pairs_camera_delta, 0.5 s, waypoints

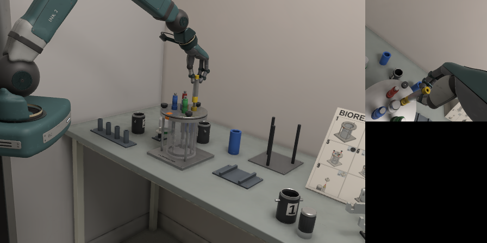R 51 -154 1370, -5 95 32, 78 -16 60, 12, tips 15 32 125, 24 59 125, 7 59 125. Base. Camera 596, 7 -94 -32

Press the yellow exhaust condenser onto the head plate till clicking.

position x=-1 y=+10 z=+4 grip=-12 thumb thumb_x=+1 thumb_y=+24 thumb_z=-9 index index_x=-2 index_y=-8 index_z=-3 middle middle_x=-1 middle_y=-15 middle_z=-8 | base forward=+0 left=+0 turn_left=+0.0
